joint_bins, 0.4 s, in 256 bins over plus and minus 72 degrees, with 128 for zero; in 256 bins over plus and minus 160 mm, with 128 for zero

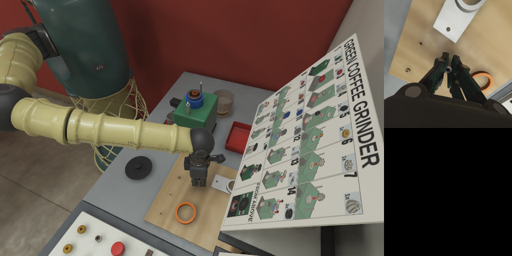R joints 98 9 68 73 -75 -73 9, 847 115 809, 0 0 -100, 78 -63 0, 9. Torso joints 561. Camera 1130 -86 1491, -56 35 -75, 55 84 -2

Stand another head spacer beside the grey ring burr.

130 128 128 129 130 127 128 1 128
